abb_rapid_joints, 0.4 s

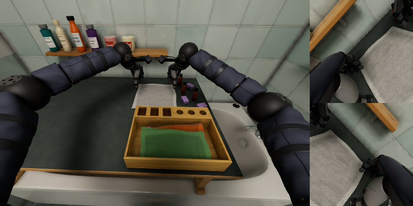R joints 87 21 -69 69 58 -75 35, 712 -97 124, 2 0 -100, 98 18 2, 63, tips 15 8 125, 21 86 125, 4 85 125, -13 85 122, -28 88 109. L joints 98 22 -90 66 74 -64 35, 717 90 124, 2 1 -100, -97 23 -2, 62, tips 15 -8 124, 21 -85 126, 4 -86 125, -13 -86 122, -28 -88 109. Torso joints 539. Base. Head 0 40. Camera 135 0 460, 76 0 -64, 0 -100 0
T_ROB_R: MoveAbsJ [86.9,21.4,-69.4,68.9,57.9,-75.5,34.6], vmax, fine, tool0;
T_ROB_R: g_MoveTo 62.6;
T_ROB_R: Set_thumb [14.8,7.9,124.6];
T_ROB_R: Set_index [21.2,85.5,125.3];
T_ROB_R: Set_middle [4.0,85.5,125.3];
T_ROB_R: Set_ring [-12.9,85.4,122.0];
T_ROB_R: Set_little [-28.0,87.9,109.3];
T_ROB_L: MoveAbsJ [98.2,21.9,-90.3,66.2,74.3,-63.6,35.1], vmax, fine, tool0;
T_ROB_L: g_MoveTo 62.4;
T_ROB_L: Set_thumb [14.9,-8.1,124.3];
T_ROB_L: Set_index [20.9,-85.3,125.7];
T_ROB_L: Set_middle [3.6,-85.7,125.3];
T_ROB_L: Set_ring [-12.9,-86.2,122.0];
T_ROB_L: Set_little [-27.8,-88.2,109.2];
Set_torso [539.3];
Set_base [0.0,0.0,0.0];
Set_head [0.0,40.1];

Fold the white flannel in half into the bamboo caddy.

T_ROB_R: MoveAbsJ [84.9,18.7,-72.2,61.6,57.1,-69.0,33.7], vmax, fine, tool0;
T_ROB_R: g_MoveTo 62.9;
T_ROB_R: Set_thumb [15.5,7.6,124.6];
T_ROB_R: Set_index [21.2,85.7,125.3];
T_ROB_R: Set_middle [4.0,85.0,125.3];
T_ROB_R: Set_ring [-12.8,85.3,122.0];
T_ROB_R: Set_little [-27.9,87.3,109.3];
T_ROB_L: MoveAbsJ [93.7,18.0,-90.1,57.0,73.8,-58.4,29.4], vmax, fine, tool0;
T_ROB_L: g_MoveTo 62.7;
T_ROB_L: Set_thumb [15.0,-7.9,124.3];
T_ROB_L: Set_index [20.9,-85.5,125.7];
T_ROB_L: Set_middle [3.6,-85.9,125.3];
T_ROB_L: Set_ring [-12.8,-86.4,122.0];
T_ROB_L: Set_little [-27.6,-87.4,109.2];
Set_torso [537.6];
Set_head [0.1,40.3];
